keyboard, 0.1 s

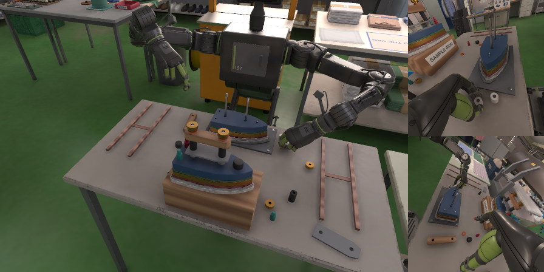R -101 444 842, 4 100 4, 72 0 -69, 96, tips 15 -12 123, 24 104 125, 6 106 125, -10 40 66, -21 39 60. L 310 647 735, -12 92 37, 96 1 30, 12, tips 15 -32 124, 24 -58 126, 7 -59 125, -10 -43 56, -22 -42 51. Base. Camera 667, 0 64 77, 100 0 0

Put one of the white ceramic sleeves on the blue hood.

L> r6 x11
